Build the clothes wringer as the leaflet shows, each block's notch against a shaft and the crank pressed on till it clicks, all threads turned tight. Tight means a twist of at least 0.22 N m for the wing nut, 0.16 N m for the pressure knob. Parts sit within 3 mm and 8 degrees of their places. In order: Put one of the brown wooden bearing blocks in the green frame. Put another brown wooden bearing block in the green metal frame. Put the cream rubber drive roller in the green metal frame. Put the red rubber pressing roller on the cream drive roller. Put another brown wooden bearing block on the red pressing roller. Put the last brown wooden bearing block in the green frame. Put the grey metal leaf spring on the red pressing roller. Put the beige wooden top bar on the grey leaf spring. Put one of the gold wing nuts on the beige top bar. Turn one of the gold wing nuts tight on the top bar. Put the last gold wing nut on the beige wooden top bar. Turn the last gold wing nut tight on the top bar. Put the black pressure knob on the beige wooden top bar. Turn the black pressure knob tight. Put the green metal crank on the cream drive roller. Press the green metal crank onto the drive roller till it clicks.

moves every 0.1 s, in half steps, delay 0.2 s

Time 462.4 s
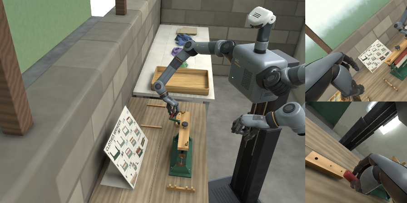C533 R543782648500598479593492464013t517533623i525564624m506563624r486543556e573679699 L594682471473595514589530465026t516482624i526425625m506456575r487460567e692615503

R515496474500474500500
R507498467500484500500
R498498469e485504481
R498500481m500489495r500500501e489500486
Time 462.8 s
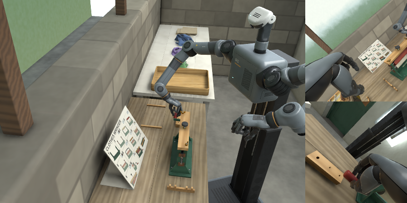C533 R548781645505598479599492486013t517533623i525564624m506562624r486543556e570679696 L594682471473595514589530465026t516482624i526425625m506456575r487460567e692615503

R499500494
hold
R500498500498500500500
hold
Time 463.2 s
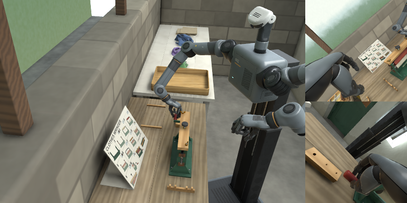C533 R548781641505598480599492487013t517533623i525564624m506562624r486543557e568679694 L594682471473595514589530465026t516482624i526425625m506456575r487460567e692614503

hold
R498500500498500498500
R496500497
R494502497497500495500
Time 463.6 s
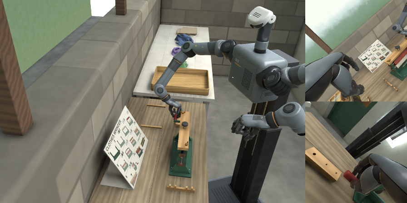C533 R547781641506598479599491487013t517533623i525564624m506562624r486543557e568679694 L594682471473595514589530465026t516482624i526425625m506456575r487460567e692614503

R492502498497500495500
R493504496497500495500
R491502492497500495500
R495500493
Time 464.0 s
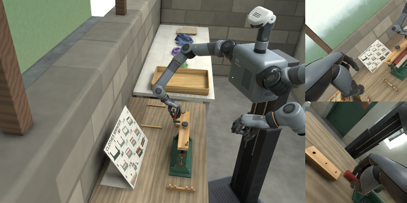C533 R546781641509597477598488487013t517533623i525564624m506562624r486543557e568681692 L594682471473595514589530465026t516482624i526425625m506456575r487460567e692614503

R497500493
R499500496
hold
hold
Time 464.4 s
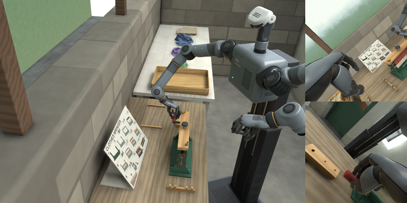C533 R545782639511596476598486487013t517533623i525564624m506562624r486543557e567683690 L594682471473595514589530465026t516482624i526425625m506456575r487460567e692614503

hold
R500500500498500498500
hold
R499500496500500498500
R498498491
R498498489
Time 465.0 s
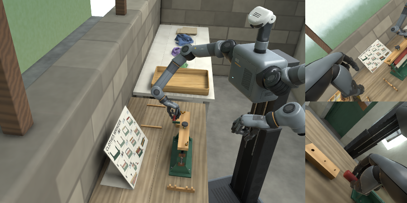C533 R545782639512596475598485488013t517533623i525564624m506562624r486543557e567683690 L594682471473595514589530465026t516482624i526425625m506456575r487460567e692614503

R498500489
R498500489
R498498489
R498498489
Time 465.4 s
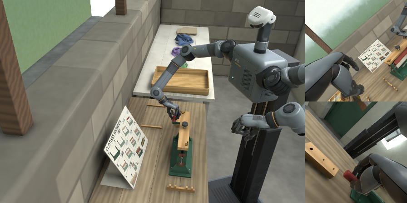C533 R545782637512596476598485488013t517533623i525564624m506562624r486543557e566684688 L594682471473595514589530465026t516482624i526425625m506456575r487460567e692614503

R498500489
R500500492t504522492i499486495
R499498494
hold
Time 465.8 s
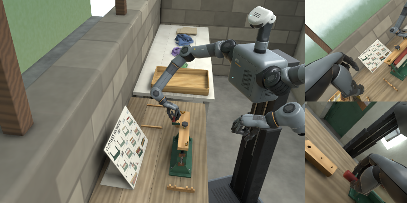C533 R544782635512596476598485488013t517533623i525564624m506563624r486543557e565685687 L594682471473595514589530465026t516482624i526425625m506456575r487460567e692614503

Rt504524491i499485494m500487494
hold
hold
R500500498t502512496i499493498m500494497
Rt500501500i500501500m500501500
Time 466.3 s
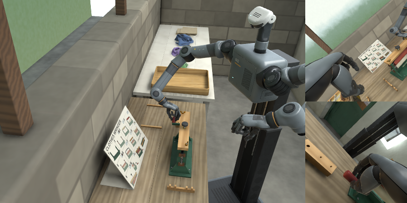C533 R544782634512596476598485488013t517533623i525563624m506562624r486543557e565685687 L594682471473595514589530465026t516482624i526425625m506456575r487460567e692614503

Rt500499500
R500500500t500499500i500502500m500502500
Rt500490501i501508501m500507501r500498504
Rt500489501i501510501m500509501r500499505
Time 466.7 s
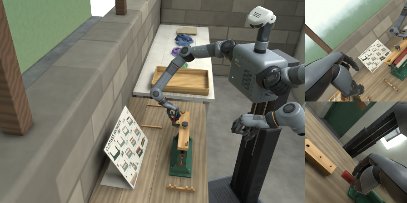C533 R544782634512596476598485487013t517533623i525563624m506563624r486543557e565685686 L594682471473595514589530465026t516482624i526425625m506456575r487460567e692614503

Rt500491500i501507500m500508500r500499505
Ri500502500r500499505
Rr500499504
Rt500499500r500499503
